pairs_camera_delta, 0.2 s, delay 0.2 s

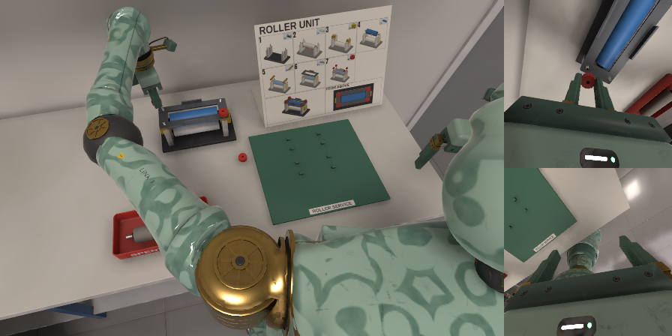R 424 -3 612, -1 53 85, 99 14 -8, 110. L -268 -190 793, 0 53 85, 46 75 -47, 24. Base. Camera 1584, 0 -53 -85

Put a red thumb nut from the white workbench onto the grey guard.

R: position x=+0 y=+0 z=+0 | L: position x=+6 y=-1 z=+15 rotation rx=+0.1 ry=-1.1 rz=-0.7 grip=-24 | base forward=+0 left=+0 turn_left=+0.0
